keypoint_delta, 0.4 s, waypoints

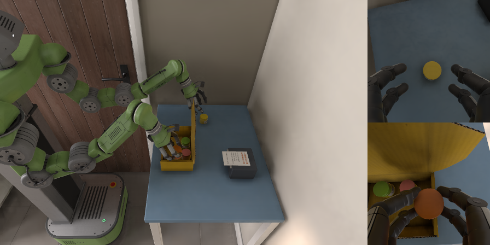R -18 721 554, 52 86 -1, -2 0 -100, 23, tips 19 -19 146, 18 20 146, -18 23 146, -18 -22 146. L 107 753 882, 52 84 -18, -32 0 -95, 70, tips 19 43 147, 18 -43 147, -18 -42 147, -18 42 147. Base. Camera 852, 1 70 71, 100 -2 0

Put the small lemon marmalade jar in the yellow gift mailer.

R484513558501499486501500516t500515494i502479491m502473489r502526488 L508508496484505494497504498t500500500i500500501m500500500r500500500 B500500500
